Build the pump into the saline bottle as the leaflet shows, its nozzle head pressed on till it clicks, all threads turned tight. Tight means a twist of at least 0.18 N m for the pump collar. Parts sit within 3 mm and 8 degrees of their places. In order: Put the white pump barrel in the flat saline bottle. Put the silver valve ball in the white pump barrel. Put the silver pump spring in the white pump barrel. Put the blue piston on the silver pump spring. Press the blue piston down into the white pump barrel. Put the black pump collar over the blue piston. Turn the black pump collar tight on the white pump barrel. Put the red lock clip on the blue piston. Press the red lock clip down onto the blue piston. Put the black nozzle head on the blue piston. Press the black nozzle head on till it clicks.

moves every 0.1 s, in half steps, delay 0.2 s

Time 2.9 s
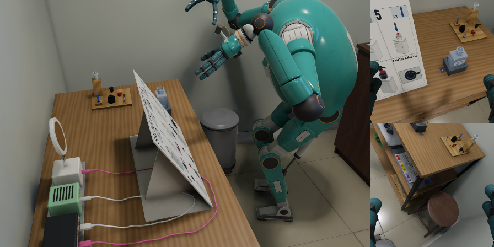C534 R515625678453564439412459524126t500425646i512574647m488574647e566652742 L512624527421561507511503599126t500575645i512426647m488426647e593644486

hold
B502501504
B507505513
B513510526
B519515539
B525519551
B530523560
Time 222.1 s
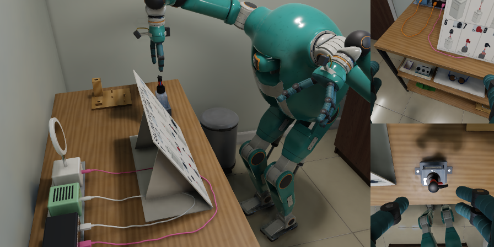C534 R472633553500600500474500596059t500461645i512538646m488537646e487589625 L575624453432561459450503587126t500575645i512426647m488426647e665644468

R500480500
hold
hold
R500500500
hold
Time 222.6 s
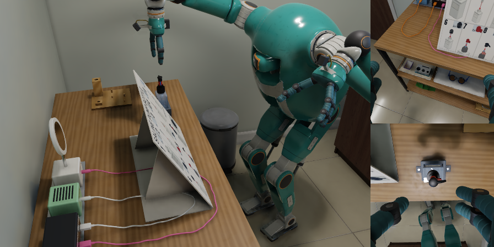C534 R472627553500600500474500596059t500461645i512538646m488537646e488585624 L575624453432561459450503587126t500575645i512426647m488426647e665644468

hold
hold
hold
hold
hold
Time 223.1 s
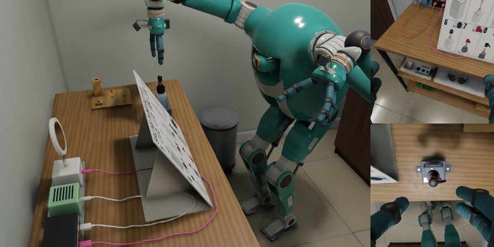C534 R472627553500600500474500596059t500461645i512538646m488537646e488585624 L575624453432561459450503587126t500575645i512426647m488426647e665644468

hold
hold
hold
hold
hold
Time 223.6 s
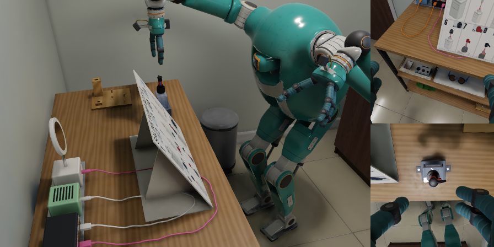C534 R472627553500600500474500596059t500461645i512538646m488537646e488585624 L575624453432561459450503587126t500575645i512426647m488426647e665644468

done
